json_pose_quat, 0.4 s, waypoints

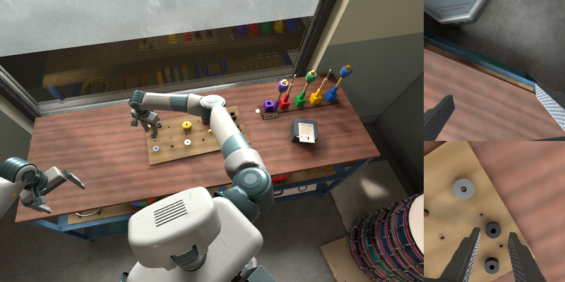R 719 -220 61, 0 0 -100, 93 38 0, 44. L 569 235 253, 0 0 -100, 0 100 0, 128. Base. Camera -17 -4 1176, 37 -32 -87, -67 -74 -1
{"right": {"position": [0.719, -0.220, 0.061], "rotation": [0.001, 0.558, 0.830, 0.001], "gripper": 0.044}, "left": {"position": [0.569, 0.235, 0.253], "rotation": [0.000, 0.000, -1.000, 0.000], "gripper": 0.128}, "base": [0.000, 0.000, 0.000]}

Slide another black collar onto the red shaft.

{"right": {"position": [0.717, -0.221, 0.061], "rotation": [0.000, 0.558, 0.830, 0.001]}, "left": {"position": [0.570, 0.235, 0.253], "rotation": [0.001, 0.000, -1.000, -0.001]}}
